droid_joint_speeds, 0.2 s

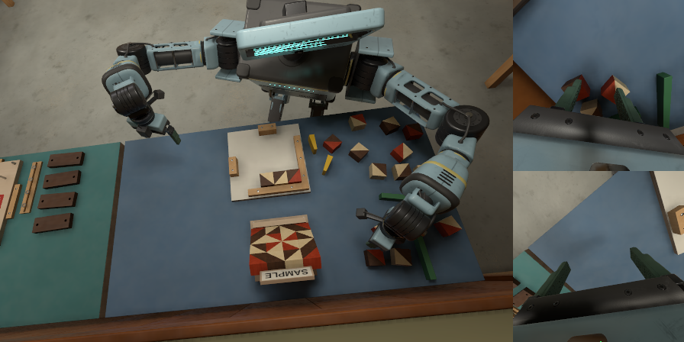R joints 143 67 -84 105 105 -112 41, 457 -382 171, -1 0 -100, 0 100 0, 110. L joints 144 50 -108 80 104 -90 96, 589 363 85, 0 -2 -100, -92 38 -1, 61. Torso joints 311. Base. Camera 795 122 937, -35 -18 -92, -27 96 -9

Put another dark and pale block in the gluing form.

[0.00, 0.01, 0.00, 0.00, 0.00, 0.00, -0.01, 0.00, -0.09, 0.03, -0.02, -0.74, -0.09, -0.09, 0.69, 0.45, 0.000, 0.000, 0.000, 0.00]
